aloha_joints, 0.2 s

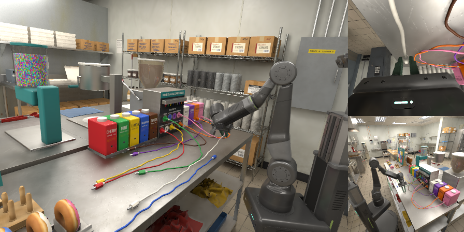R joints 26 16 112 -47 66 122, 278 -322 75, -36 -57 -74, 85 -53 0, 16. Torso joints 340. Base. Camera 508 891 471, 7 -97 -25, -99 -9 7
[0.453, 0.285, 1.961, -0.824, 1.153, 2.129, 0.15, 0.340, 0.000, 0.000, 0.000]

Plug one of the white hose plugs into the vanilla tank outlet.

[0.484, 0.222, 1.907, -0.861, 1.114, 1.921, 0.00, 0.340, 0.000, 0.000, 0.000]
